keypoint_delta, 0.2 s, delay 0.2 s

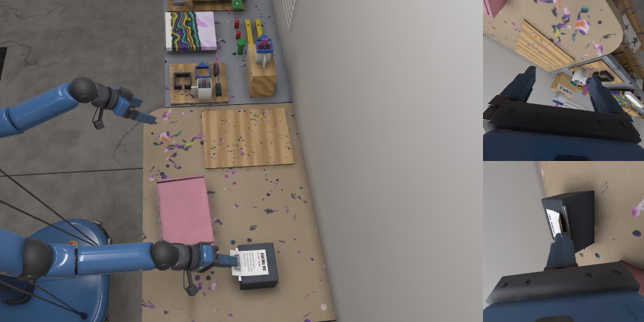R 62 1277 407, 86 50 10, -50 87 -6, 0. L -234 1186 873, 67 71 23, -53 24 81, 94. Base. Camera 1372, 6 86 51, 100 -7 0

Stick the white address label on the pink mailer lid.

R504462500498505500502497501 L500500500 B500500500
